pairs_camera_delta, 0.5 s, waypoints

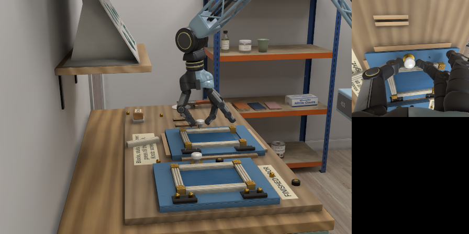R 85 9 1433, 12 95 30, 99 -12 0, 30, tips 0 -30 176, 30 97 175, 0 24 178, -30 104 173. Base. Camera 507, -1 -95 -30

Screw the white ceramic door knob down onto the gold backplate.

position x=+0 y=-1 z=+0 rotation rx=-0.9 ry=-56.4 rz=-17.1 grip=+6 thumb thumb_x=+0 thumb_y=-1 thumb_z=+0 index index_x=+0 index_y=+23 index_z=-15 middle middle_x=+0 middle_y=+5 middle_z=+0 ring ring_x=+0 ring_y=+16 ring_z=-11 | base forward=+0 left=+0 turn_left=+0.0
